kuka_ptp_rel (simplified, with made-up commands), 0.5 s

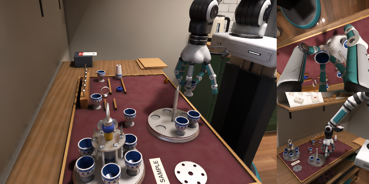R joints -15 19 127 0 35 14, 455 106 146, -1 -1 -100, 100 3 -1, 39, tips 0 -28 146, 90 -29 145, 15 21 147, -17 23 146, -90 -29 145. Torso joints 741. Base. Camera 937 601 431, -42 -79 -45, -89 45 4

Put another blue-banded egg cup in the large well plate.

PTP_REL {A1 -2.22, A2 10.32, A3 -6.28, A4 0.14, A5 -4.10, A6 2.06}
GRIP(24.2)
